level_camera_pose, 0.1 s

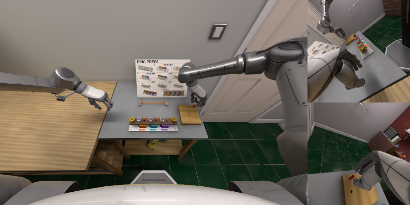R 280 523 439, 0 100 0, 78 0 -62, 22, tips 15 32 134, 25 69 135, 7 70 136, -11 44 71. L -293 485 364, 0 100 0, -100 0 -1, 35, tips 14 -25 134, 26 -77 135, 7 -76 135, -11 -43 71. Base. Head 0 50. Camera 607, 0 77 64, 100 0 0
R570631360500600500578500438022t500500500i500500500m500500500r500500500 L427621341500600500400500499035t500500500i500500500m500500500r500500500 B500500500 E500500

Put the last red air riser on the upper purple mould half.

R571633360500600500582500442022t500501500i501500501
